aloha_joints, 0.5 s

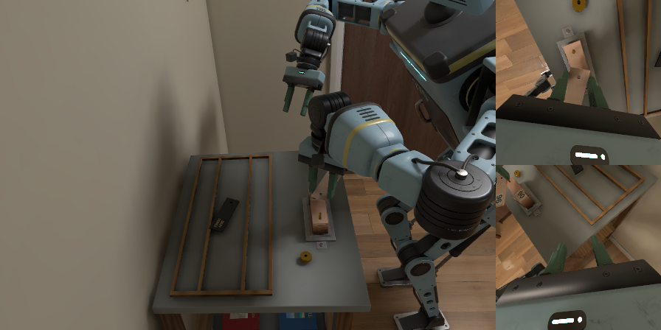R joints 122 54 -94 132 -110 50 31, 461 -96 128, 37 54 -75, 82 -58 -2, 46. L joints 121 52 -88 122 -94 95 123, 446 231 101, 7 8 -99, 79 -61 1, 35. Torso joints 362. Base. Camera 607 932 754, 1 -78 -62, -99 6 -9
[2.112, 0.899, -1.535, 2.135, -1.635, 1.660, 2.148, 0.32, 2.129, 0.944, -1.632, 2.310, -1.916, 0.879, 0.544, 0.42, 0.362, 0.000, 0.000, 0.000]

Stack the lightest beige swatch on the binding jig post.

[2.142, 0.960, -1.550, 2.085, -1.592, 1.673, 2.406, 0.23, 2.143, 0.945, -1.625, 2.313, -1.902, 0.886, 0.543, 0.42, 0.357, 0.000, 0.000, 0.000]
